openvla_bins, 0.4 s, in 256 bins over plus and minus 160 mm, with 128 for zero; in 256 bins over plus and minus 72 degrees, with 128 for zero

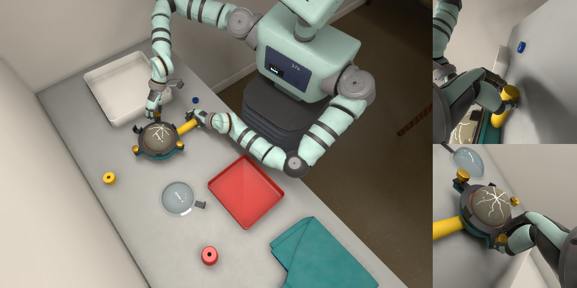R -237 -119 1079, 0 46 89, -54 74 -39, 18, tips 13 25 104, 17 55 105, 3 56 106. L -102 -90 1142, -53 42 73, 57 82 -5, 25, tips 13 -19 104, 18 -57 105, 2 -57 105. Base. Camera 979, 1 -48 -88

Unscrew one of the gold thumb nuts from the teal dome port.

128 127 128 128 91 62 11 128 128 128 128 128 128 128 128 128 128 128 128 128 128 128 33 128 128 128 128 128 128 128 128 128 128 128 128
